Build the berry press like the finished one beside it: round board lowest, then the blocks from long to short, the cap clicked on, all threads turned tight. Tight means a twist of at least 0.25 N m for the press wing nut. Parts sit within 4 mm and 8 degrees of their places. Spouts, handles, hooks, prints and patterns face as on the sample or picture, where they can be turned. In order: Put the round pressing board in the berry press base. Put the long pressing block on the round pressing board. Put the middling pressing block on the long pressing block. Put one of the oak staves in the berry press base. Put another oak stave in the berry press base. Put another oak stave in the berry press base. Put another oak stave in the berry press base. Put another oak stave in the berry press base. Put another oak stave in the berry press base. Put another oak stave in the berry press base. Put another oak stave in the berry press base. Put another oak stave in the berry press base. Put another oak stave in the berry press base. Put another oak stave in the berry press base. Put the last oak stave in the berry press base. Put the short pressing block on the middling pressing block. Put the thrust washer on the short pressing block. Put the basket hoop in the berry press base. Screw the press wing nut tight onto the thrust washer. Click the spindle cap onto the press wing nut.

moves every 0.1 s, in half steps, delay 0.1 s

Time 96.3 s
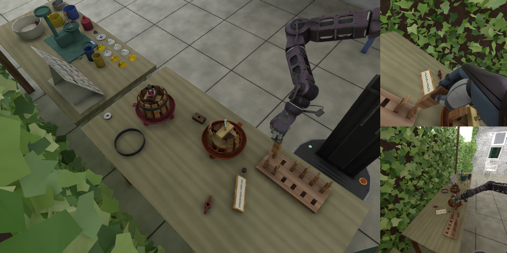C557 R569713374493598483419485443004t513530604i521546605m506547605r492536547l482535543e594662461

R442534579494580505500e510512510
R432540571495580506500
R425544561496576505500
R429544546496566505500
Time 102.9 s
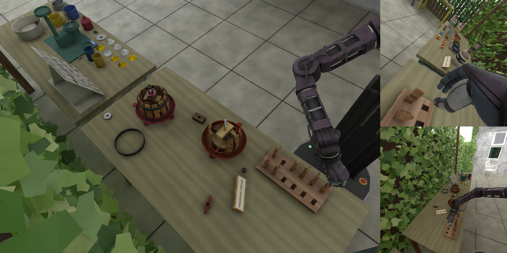C557 R616729337500600500564500423016t512525604i520554606m505554605r492534555l482533550e596673418

R515574507500490500500
R508554503
R502528501
hold
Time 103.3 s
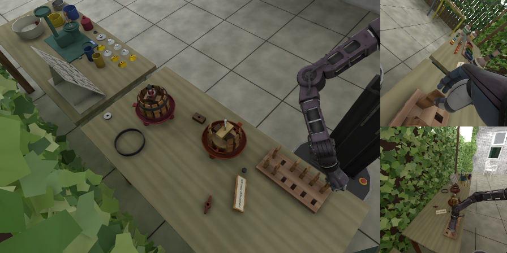C557 R621744338501600500572500431016t512525604i520554606m505554605r492534555l482533550e602681415

hold
hold
R501508498500502503500t500505500i500494500m500495500
R502516497
R504514498t500505500i500494500m500495500
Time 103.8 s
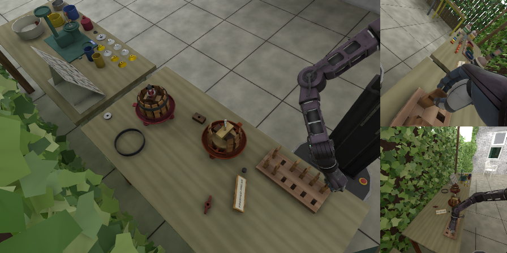C557 R621745338500600500572500430014t512526604i520553606m505553605r492534555l482533550e602681415

Rt500505500i499493500m500495500
Rt500499500i500497500m500495500
Rt500502500i499497499m500499500
Rt501509497i499495497m500498498r500500499
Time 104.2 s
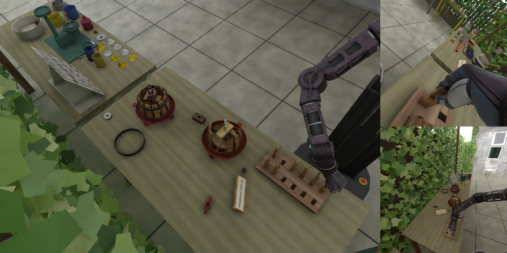C557 R621747338499600500571501430006t512529605i521547607m505547606r492534555l482533550e603682415

Rt502517494i499496497m500497497r500500497l500500498
Rt502519493i499494497m499495497
R501500498t502516494i498493497m499493497l501500498
Ri498491497m499492497r500500498l501500498
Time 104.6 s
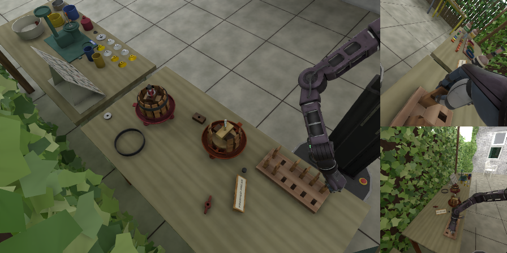C557 R621747338499600500571501430004t512531604i521547606m506548605r492534553l482533548e603682415

Rr500500498
Rr500500498l500500498
hold
Rr499500498l500500498
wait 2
R502490501i497491496r500501498l500501499
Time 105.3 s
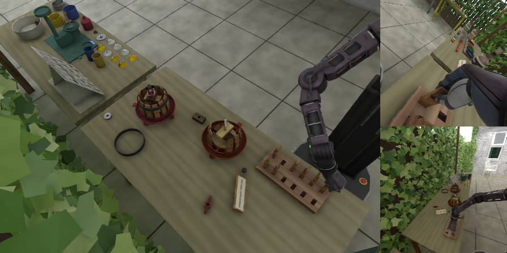C557 R621747338499600500571501430004t512531604i521546606m505547605r492534549l482533545e603682415

R502474501
R502450501500502500500e478474508
R500428500e471464511
R494408501498508499500t503515495r500501499l500501499e468456518
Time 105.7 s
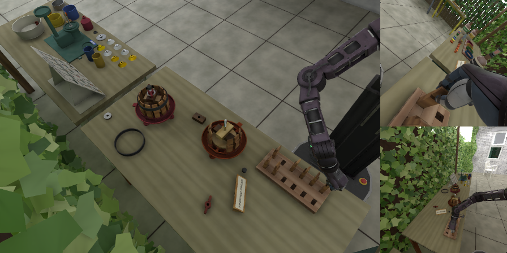C557 R620742338499600500571501430004t512531604i520546606m505547605r492535548l482534544e601680416

R485388503500518497500
R466382514498532496500
R447388530499542494500
R430412547498552493500
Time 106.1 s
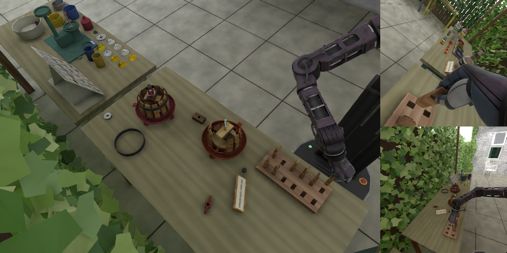C557 R617721339501600499562499421004t512530605i520546606m505547605r492536547l482535543e594670421

R415436564496562492500
R410462577495568494500
R407484587495570494500
R409500591492572494500
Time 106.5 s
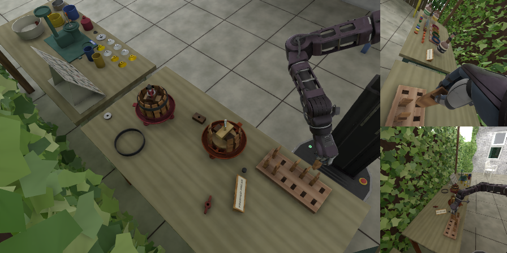C557 R600707351505600495525494403004t512530605i520546606m505547605r492536547l482535543e590662441

R411512593492572494500
R415520594492572497500
R417526595491572498500
R418530596491570498500
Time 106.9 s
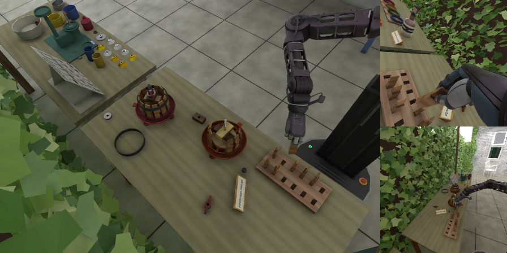C557 R581709369504599488475489404004t512530605i520546606m505547605r492536547l482535543e594657462

R422536594491570498500
R423540592492570501500
R423542592492570504500
R421542588492568504500e513498520
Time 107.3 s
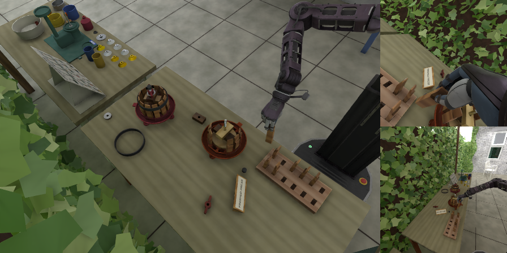C557 R564716389497598481432484429004t512530605i520546606m505547605r492536547l482535543e599654475

R421544583492566504500
R427542562495556504500t502516494r500501500
R443534534498538503500
R461524511499522502500
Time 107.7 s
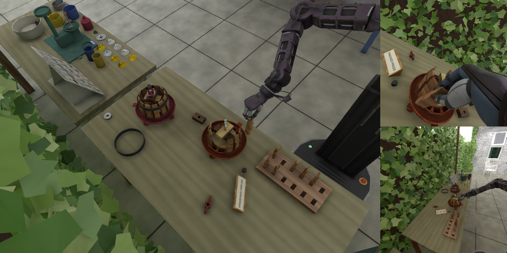C557 R548724405486597479409479465004t512530605i520546606m505547605r492536547l482535543e601656477

R482516501
R497508498
hold
hold
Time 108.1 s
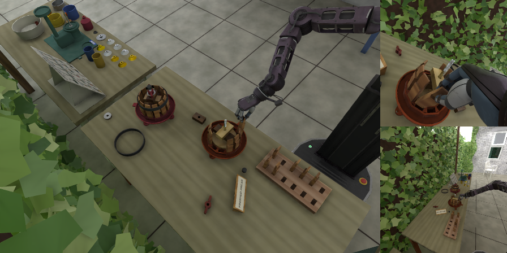C557 R542728407484597480406479474004t512530604i520546606m505547605r492536547l482535543e601660474

hold
R501500498502500501500
R498502496503504500500
R494504495505508496500
R492506494506508495500
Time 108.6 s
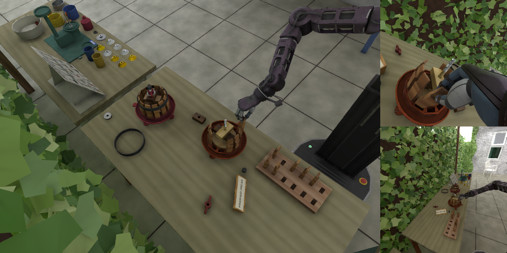C557 R542728407483597481406479475004t512530604i520546606m505547605r492536547l482535543e601660474

R494506495507506498500
R500508497
R503508500
R505506504
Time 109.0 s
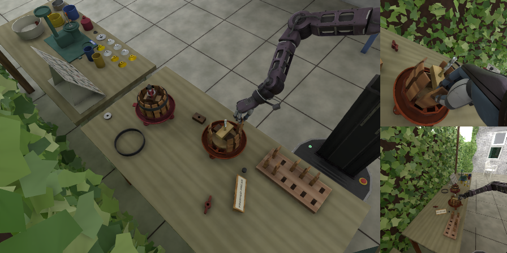C557 R540730406485598485404482478004t512530604i520546606m505547605r492536547l482535543e600662471

R505504506
R504502508
R502504504501502498500
R500504497506502495500
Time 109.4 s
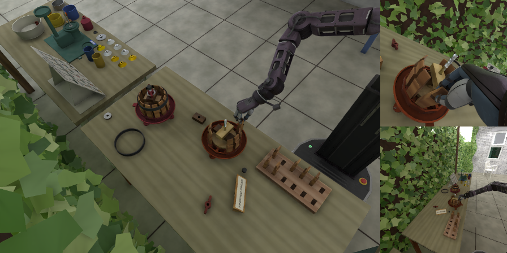C557 R541731407485598485404482478004t512530604i520546606m505547605r492536547l482535543e600663472

R497504490509502495500t502516494i499492497
R494504488511500493500
R494506488511500493500
R493504489511500493500
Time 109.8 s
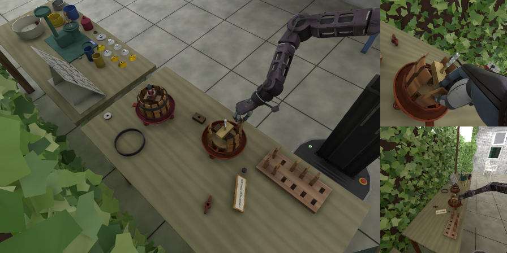C557 R540733406488599491403486478004t512530604i521546606m505547605r492536547l482535543e599664469

R496504489509502495500
R496504489508502493500
R496506489508500493500
R496506489509500495500
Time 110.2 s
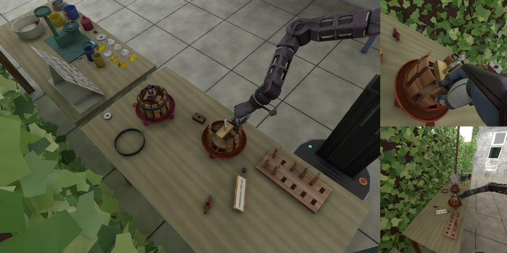C557 R539734405493600497403492479004t512530604i521546606m505547605r492536547l482535543e598666465

R497506490509500495500
R499504492508500496500
hold
hold
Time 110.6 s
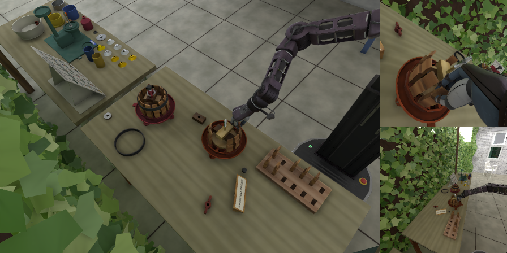C557 R538735403497600503402498478004t512530604i521546606m505547605r492536547l482535543e596667461

hold
Rt501508498i499496499m500496499
R501502498t500501500i500499500m500499500
Rt500498500i500502500m500502500
R503500500t500496500i500504500m500504500
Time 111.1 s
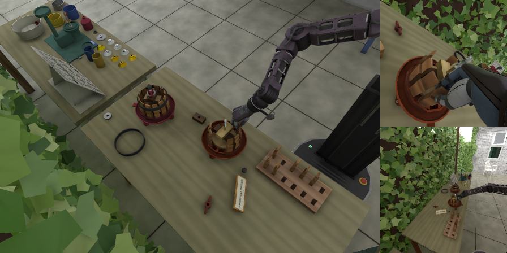C557 R538735403497600504402498478005t512530605i521546606m505547606r492536547l482535543e596667460

R503490500t500495500i500509500m500507500r500500501l500500501
R503474500t501495500i499507500m500507500r500500503l501498502
R504448498t501498500m500504500r500499504l500499503
R512430497500494500500i499501500m500501500r500498506l501498504
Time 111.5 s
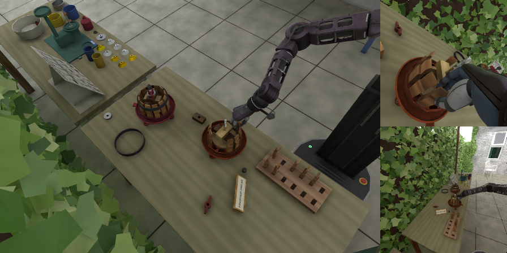C557 R538733403497600504402498478016t512524605i521553606m505553605r492536548l482535544e596666461

R543418487500470500500m500499500l500499505
R575422475498446499500t500501500r500500503
R593436461500428497500r500500502
R597454453500424497500
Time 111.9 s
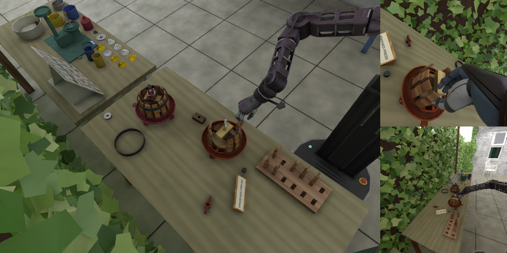C557 R546718400496600503408498460018t513524605i520555606m505554605r492534554l482533549e597658468

R596468445500420497500
R592476443500420497500r500499501
R592482437500420497500
R591486434500420497500e487502477
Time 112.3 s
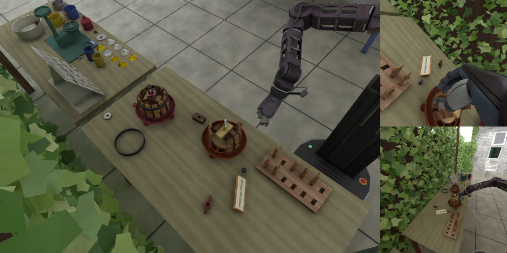C557 R564711391496600501442499419017t513525605i520555606m505554605r492534555l482533550e597653472

R591494431500420497500
R587498430500420497500
R585508426501420496500
R582518424500420497500
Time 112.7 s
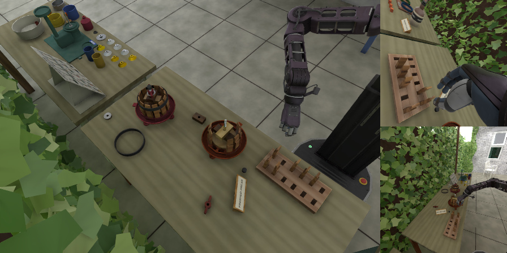C557 R582709378498600500493500400017t513525605i520555606m505554605r492534556l482533550e594655466

R578534422501420498500
R572552424501422498500
R558580431501430498500
R544602443500442500500
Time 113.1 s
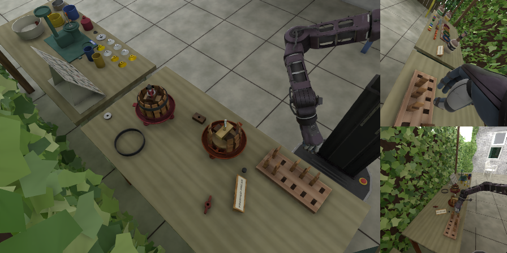C557 R598716363500600500547500412017t513525605i520555606m505554605r492534556l482533550e591665447

R524610466500462500500
R512606484499480502500
R502582497499492502500
R503556500
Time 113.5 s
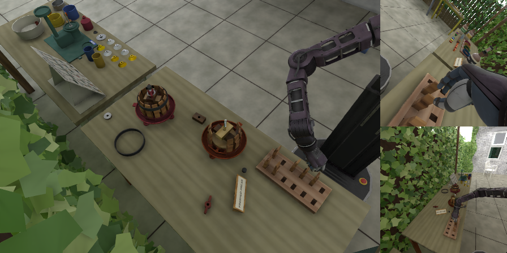C557 R604737354501600500571500430017t513525605i520555606m505554605r492534556l482533550e596677431

R502528501
hold
hold
hold
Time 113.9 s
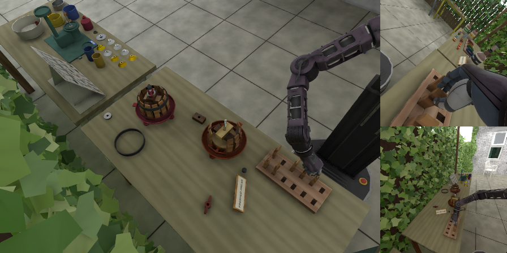C557 R604745354500600500572500431017t513525605i520555606m505554605r492534556l482533550e598680429

hold
hold
R501498498
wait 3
R503508500t500506500i500493500m500495500e500496497
R506516499
R506514499t500506500i500492499m500495500
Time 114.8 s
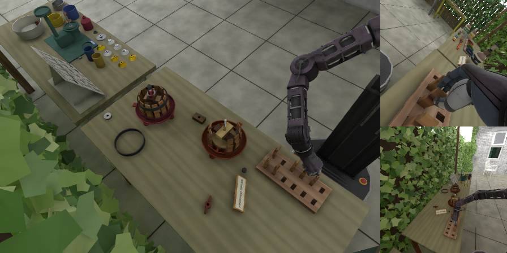C557 R604745354500600500572500431015t513526605i520553606m505553605r492534556l482533550e598680429

Rt500506500i500492499m500495500
Rt500501500i500498500m500495500
Rt500504498i499498499m500499499
Rt501511496i498496498m500498498r500500499
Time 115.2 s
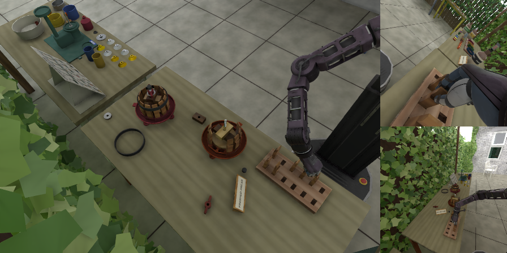C557 R604747354500600500572500431005t513529606i521547606m505547606r492534556l482533550e599680429

Rt502517494i498493497m500496497r500500497l501500498
Rt502518494i498491497m499493497
R503490500
R501472498t502516494m499492496r500500498l501500498
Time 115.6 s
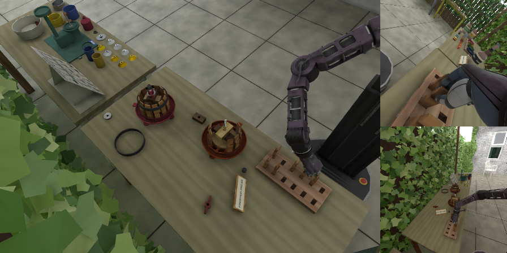C557 R604747354500600500572500431004t513531605i520547606m505548605r492534553l482533548e599680429

R500450500i498491496r500500498
R502428501
R496406505m500493497r500500498l500500498
R490386513
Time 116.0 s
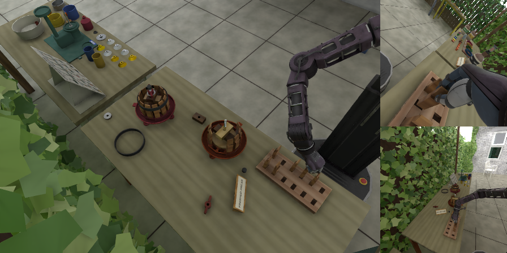C557 R604738354500600500572500431004t512531605i520547606m505548605r492533552l483533546e596676431

R479380527501502496500
R465388546501504493500r500500498l500501499
R446410567499508492500e486448567
R432436584497514490500e494454579
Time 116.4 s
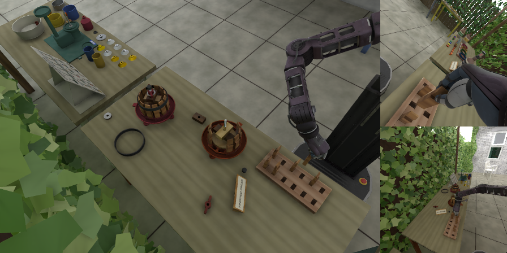C557 R599715360502600500571498429004t512531605i520547606m505548605r492533550l483533545e591666439

R423464597497524490500e504462586
R420488600497532490500r499501499l500501499
R419504599497540490500
R417514598495550491500
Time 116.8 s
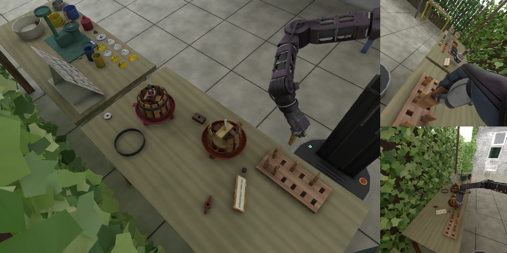C557 R584707378508600497559492420004t512531605i520547606m505548605r492534548l482534544e592658456

R417524598495558491500
R419532594495566494500r500501499l500501499
R419536589495572494500
R423536580494572495500
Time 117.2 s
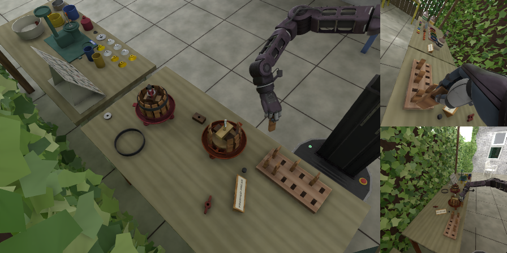C557 R566711398512599489522486404004t512531605i520547606m505548605r491534548l482535543e597654471

R427538572494574498500
R428538563493574499500
R430540552493574499500
R429540536494574501500
